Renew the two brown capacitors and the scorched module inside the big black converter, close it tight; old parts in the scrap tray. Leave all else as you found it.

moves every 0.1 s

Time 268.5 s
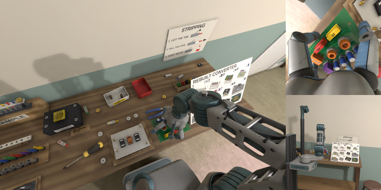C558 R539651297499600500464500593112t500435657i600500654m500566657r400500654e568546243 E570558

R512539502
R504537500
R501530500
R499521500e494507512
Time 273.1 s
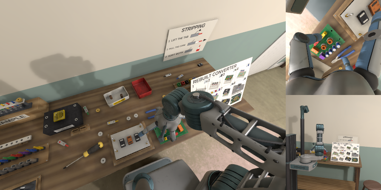C558 R524643292500600500464500593096t500444657i624500638m500558657r376500638e567546241 E570558

R444493484t500512500m500488500
R443498483t500512500m500488500
R442500483t500512500m500488500
R444500483t500511500m500488500
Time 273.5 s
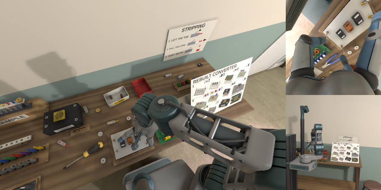C558 R501641285500600500464500593068t500459657i624500638m500545657r376500638e556546246 E570558

R449503484t500505500m500489500
R456507486t500504500m500495500
R469512491t500501500m500499500
R481515494t500507499i499500501m500492498r502500501
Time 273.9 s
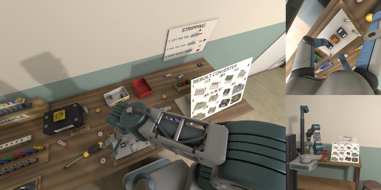C558 R485645280500600500464500593056t500464657i624500638m500538657r376500638e544548251 E570558

R492515497t500501500i501500500m500499500r500500499
R498511499t500507498i497500502m500488497r502500502
R500505500500500500500t500498501i501500499m500502501r499500499
R501502500i501500499m500502501
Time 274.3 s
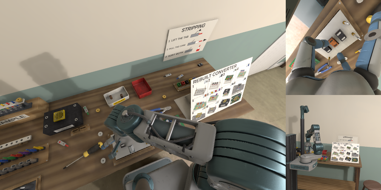C558 R483649280500600500464500593046t500467657i623500639m500532656r377500639e540549252 E570558

Rt500496501r499500499
hold
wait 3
R500503500
R500507500
